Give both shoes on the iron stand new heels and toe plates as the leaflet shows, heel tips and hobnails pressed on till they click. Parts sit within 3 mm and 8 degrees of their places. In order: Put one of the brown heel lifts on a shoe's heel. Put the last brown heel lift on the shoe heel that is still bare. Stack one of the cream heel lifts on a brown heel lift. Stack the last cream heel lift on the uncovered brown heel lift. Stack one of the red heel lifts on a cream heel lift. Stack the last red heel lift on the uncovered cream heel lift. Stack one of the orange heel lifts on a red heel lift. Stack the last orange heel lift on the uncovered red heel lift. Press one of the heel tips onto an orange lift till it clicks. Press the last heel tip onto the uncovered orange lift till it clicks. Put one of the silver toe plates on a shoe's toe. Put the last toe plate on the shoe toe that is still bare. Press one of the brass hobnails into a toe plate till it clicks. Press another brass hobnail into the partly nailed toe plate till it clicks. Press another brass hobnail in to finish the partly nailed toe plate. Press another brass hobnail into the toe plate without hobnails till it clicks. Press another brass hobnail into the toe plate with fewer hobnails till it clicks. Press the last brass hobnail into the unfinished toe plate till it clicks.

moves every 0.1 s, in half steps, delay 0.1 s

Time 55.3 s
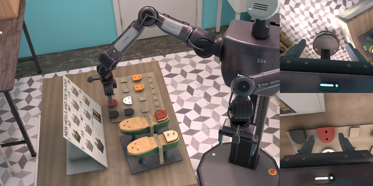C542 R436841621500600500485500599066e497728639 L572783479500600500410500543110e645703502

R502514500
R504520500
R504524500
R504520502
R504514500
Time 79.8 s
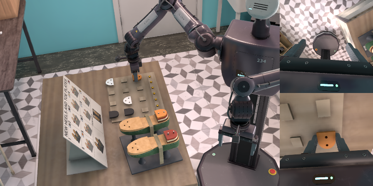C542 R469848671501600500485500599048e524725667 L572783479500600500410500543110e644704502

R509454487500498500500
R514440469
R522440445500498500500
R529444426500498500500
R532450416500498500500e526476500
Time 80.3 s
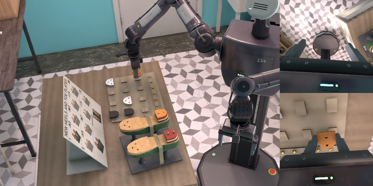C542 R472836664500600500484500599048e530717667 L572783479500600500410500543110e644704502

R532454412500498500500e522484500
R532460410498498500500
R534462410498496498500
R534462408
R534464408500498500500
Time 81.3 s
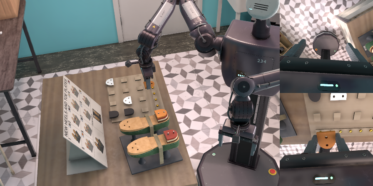C542 R489814613500600500479500598048e533714666 L572783479500600500410500543110e644703502

R536466408500498498500e440504466
R537468406500496498500e435500455
R539470406e442480442
R541474407498498500500e449470430
R541480407498496500500e439490426
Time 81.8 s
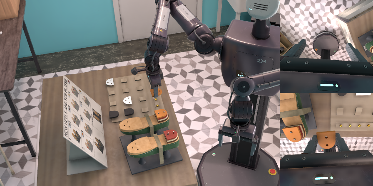C542 R498805588500600501477499597048e518713656 L572783479500600500410500543110e644703502

R538488410e429516423
R536496414498498500500e438514418
R534502418e464482409
R534508420498498500500e485458403
R536512420e489466401
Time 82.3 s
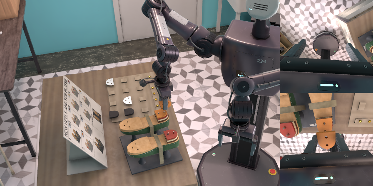C542 R507803563500600501475500597048e503711634 L572783479500600500410500543110e644703502

R535516422498496500500e489480401
R529516432e496484412
R519512453e502488438
R512506475e502494464
R507500490
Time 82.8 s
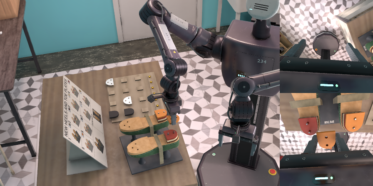C542 R515807544500600501474500596048e501705611 L572783479500600500410500543110e644703502

hold
hold
hold
hold
hold
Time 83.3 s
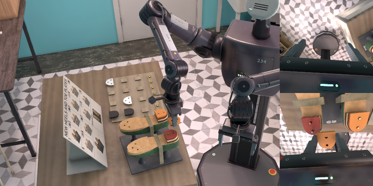C542 R516808543500600500473500596048e501704609 L572783479500600500410500543110e644703502

hold
hold
R497500490
R492500475
R487502459e501502456
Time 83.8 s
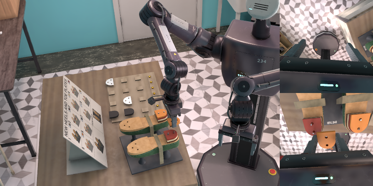C542 R515808541500600500473500596048e501704608 L572783480500600500410500543110e644703502

R483504451e493514451
R487506461e493516459
R492506475
R497508488
R500510496
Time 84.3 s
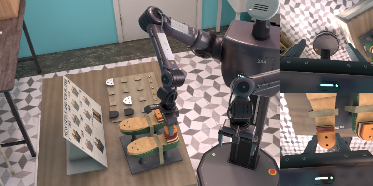C542 R511810531500600500473500596048e501706599 L572783479500600500410500543110e644703502

R500512498
R502514500
R502516500
R502514500
hold
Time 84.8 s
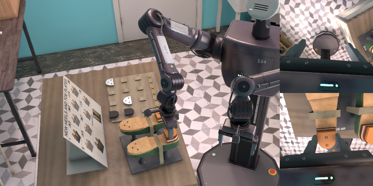C542 R510814530500600500473500596048e500708596 L572783479500600500410500543110e644703502

R502500502
hold
hold
R502498502500500500511
hold
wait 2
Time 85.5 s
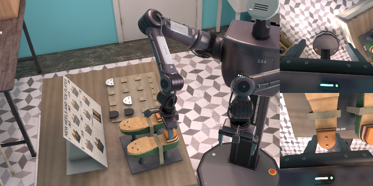C542 R510815530501600500473500596053e500708596 L572783479500600500410500543110e644703502

R504500500
hold
hold
hold
R502484502e496506502
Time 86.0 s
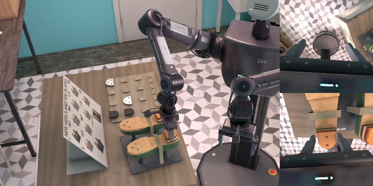C542 R510815530500600500473500596059e500708596 L572783479500600500410500543110e644703502

R500468506e491510513
R490454523500502500500e492504536
R477446547e498496558
R461456569500502502500e499500578
R452472587500504502500e498514590
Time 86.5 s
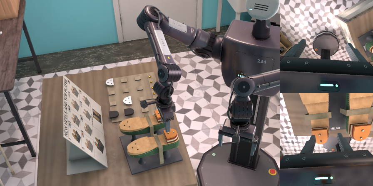C542 R506805537500600499474501597059e498709606 L572783479500600500410500543110e644703502

R448484593e508510591
R445494594502502500500e525492580
R445502594502504500500e531488572
R446508592e529498568
R444514592502504502500e528504560
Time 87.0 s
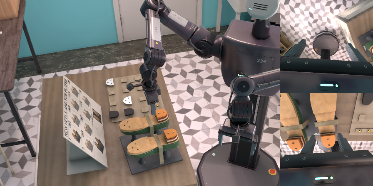C542 R491803562501600499477501597059e502710631 L572783479500600500410500543110e644703502

R442522592502504502500e529498548
R442532588502504500500
R444542582502504500500
R447556575500504502500
R449566565500504502500
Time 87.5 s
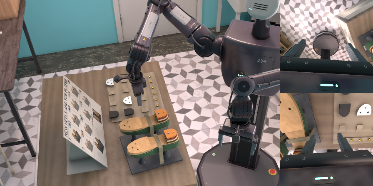C542 R475812586501600500481500598059e509710644 L572783479500600500410500543110e644703502

R454576553
R457584545502504502500
R461582537
R468572530500502502500
R478552523
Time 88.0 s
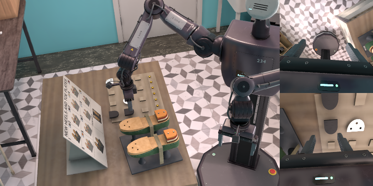C542 R462834599500600500483500599059e504718643 L572783479500600500410500543110e644703502

R487530515
R495512508500502500500
R502500502500502500500
hold
hold
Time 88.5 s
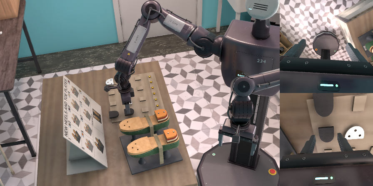C542 R460840601500600500485500599059e501722642 L572783479500600500410500543110e645703502

R502506502
R502514502
R504522502
R504524500
R504520500
